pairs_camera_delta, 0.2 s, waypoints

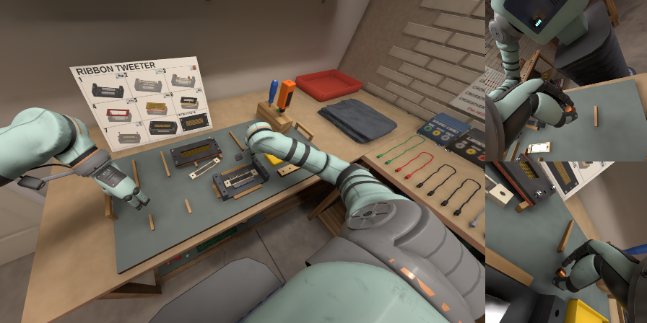R 35 -32 662, 13 59 80, -29 -75 60, 14, tips 13 21 104, 13 58 105, 5 37 61. L -263 103 397, -7 63 77, -93 -32 18, 8, tips 13 -28 104, 18 -49 105, 4 -49 105. Base. Camera 515, 7 -64 -77

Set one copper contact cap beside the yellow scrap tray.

R: position x=+2 y=+0 z=+0 rotation rx=-4.9 ry=-12.5 rz=+9.9 grip=+1 thumb thumb_x=+0 thumb_y=+0 thumb_z=+0 index index_x=+0 index_y=-1 index_z=+0 middle middle_x=+0 middle_y=+0 middle_z=+0 | L: position x=+0 y=-1 z=+0 rotation rx=+0.0 ry=+0.5 rz=+0.7 grip=-8 thumb thumb_x=-1 thumb_y=-7 thumb_z=-2 index index_x=+0 index_y=+3 index_z=-1 middle middle_x=+0 middle_y=+6 middle_z=-2 | base forward=+0 left=+0 turn_left=+0.0
